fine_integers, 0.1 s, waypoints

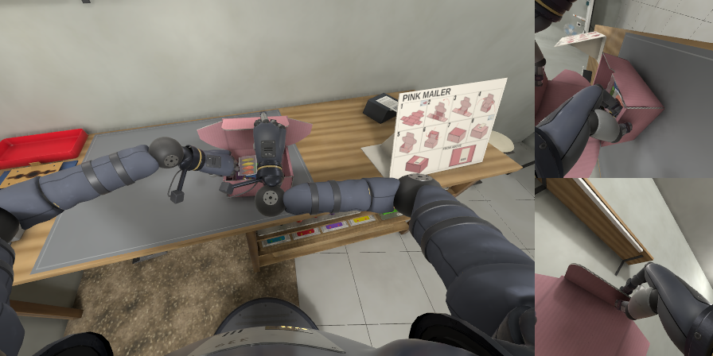R 577 -8 245, 96 -1 -27, 27 0 96, 1, tips 15 36 124, 21 52 126, 8 52 125, -10 42 56, -22 42 51. L 544 110 75, 47 0 -88, 2 100 0, 4, tips 14 -35 124, 18 -54 126, 4 -54 125, -13 -54 121, -28 -50 109. Base. Head -3 52. Camera 125 -4 578, 62 -3 -78, -5 -100 0
57745,-844,24452,14102,13991,10677,97,1543,3616,12440,2084,5189,12609,826,5237,12516,-990,4231,5603,-2192,4223,5081,54371,11049,7469,225,26511,-7,392,1368,-3536,12420,1798,-5413,12601,431,-5443,12521,-1266,-5420,12130,-2799,-4979,10917,0,0,0,-454,9006

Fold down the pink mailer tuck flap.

57144,-927,21595,14447,14303,10309,833,1543,3116,12440,2061,5611,12689,906,5453,12434,-1002,4256,5596,-2158,4223,5072,54400,11058,7492,214,26510,-9,0,1786,-6316,11243,1968,-3462,11763,491,-4692,12130,-1180,-5114,11975,-2778,-5054,10915,-1,0,4,-359,8952
